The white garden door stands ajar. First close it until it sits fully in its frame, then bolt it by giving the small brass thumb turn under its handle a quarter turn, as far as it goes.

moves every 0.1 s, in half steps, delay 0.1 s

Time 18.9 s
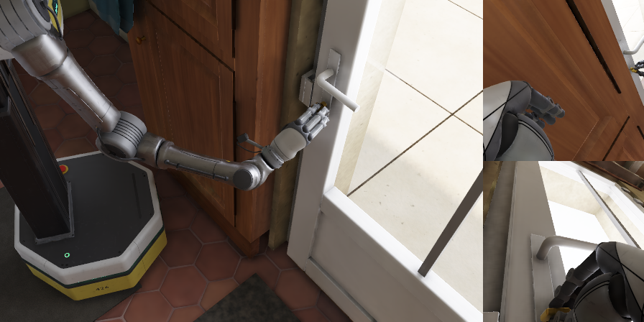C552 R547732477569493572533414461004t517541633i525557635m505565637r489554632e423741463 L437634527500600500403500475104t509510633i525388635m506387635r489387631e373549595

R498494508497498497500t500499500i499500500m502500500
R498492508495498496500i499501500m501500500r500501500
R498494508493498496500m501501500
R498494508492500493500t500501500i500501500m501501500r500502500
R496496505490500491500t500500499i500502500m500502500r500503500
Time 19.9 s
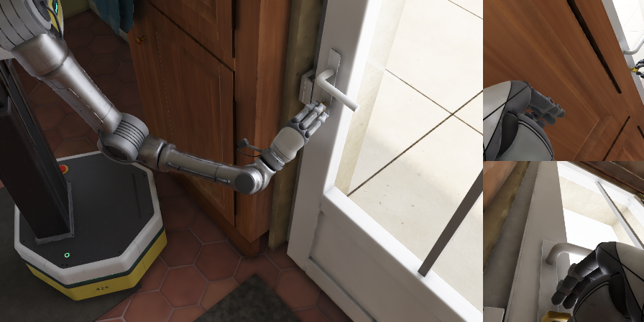C552 R544731476568495573524407472024t515530633i525568635m507573636r489566631e424741460 L437634528500600500403500475104t509510633i525388635m506387635r489387631e373549595

R437498448494500494500t498491501i500512501m500510500r500512500
R435498447494500494500t498490500i500511500m500510500r500512500
R436498450492498493500t499492500i500509500r500511500e455510464
R448498460492498493500m500504500e466506468
R463498471494500494500e480502477
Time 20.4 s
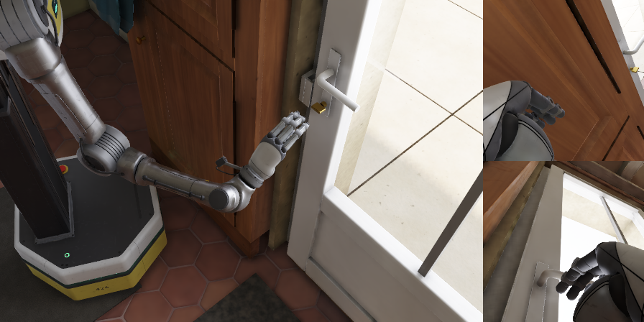C552 R529732463568497574519404478055t513515634i525586636m507587636r489587632e411745453 L437634528500600500403500475104t509510633i525388635m506387635r489387631e373550595

R477496486496500494500e493500489
hold
hold
hold
R498498499
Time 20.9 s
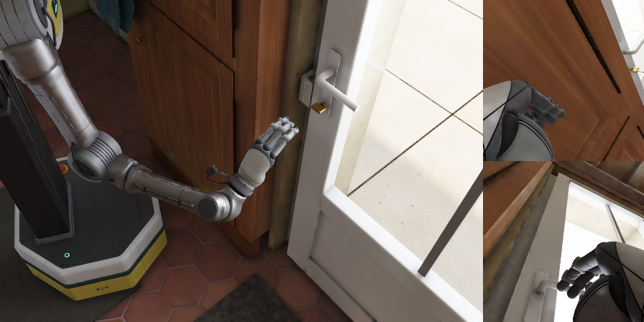C552 R524732459567497574516403482059t512513634i525588636m507588636r489589631e408745450 L437634528500600500403500475104t509510633i525388635m506387635r489387631e373549595

hold
hold
hold
hold
hold
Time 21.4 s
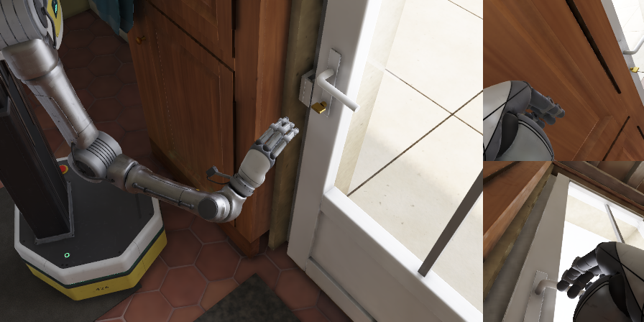C552 R524732458567497574516403482059t512513634i525588636m507588636r489589631e408745450 L437634527500600500403500475104t509510633i525388635m506387635r489387631e373549595

hold
hold
hold
hold
hold
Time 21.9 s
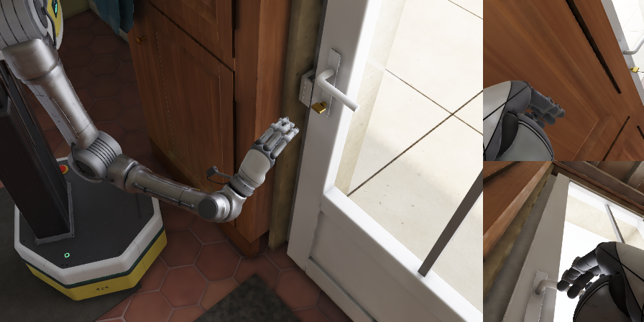C552 R524732459567497574516403482059t512513634i525588636m507588636r489589631e408745450 L437634528500600500403500475104t509510633i525388635m506387635r489387631e373549595

done
